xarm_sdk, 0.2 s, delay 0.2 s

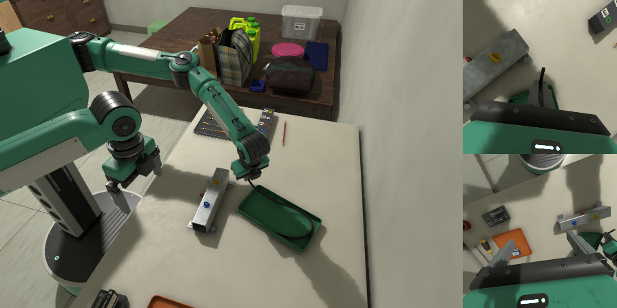R 607 -133 1090, 0 0 -100, 0 100 0, 110. L 754 174 885, -16 28 -95, 64 76 12, 6. Camera 964 -413 1592, -30 65 -70, 91 42 0
right.set_servo_cartesian([606.7, -133.0, 1089.7, -180.0, -0.1, 179.9])
right.set_gripper_position(850)
left.set_servo_cartesian([753.7, 173.5, 885.1, 172.8, -17.6, 141.8])
left.set_gripper_position(47)

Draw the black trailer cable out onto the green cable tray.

right.set_servo_cartesian([606.6, -132.8, 1089.9, -180.0, -0.1, 179.9])
left.set_servo_cartesian([751.6, 166.8, 884.0, 173.1, -18.4, 141.7])
left.set_gripper_position(0)
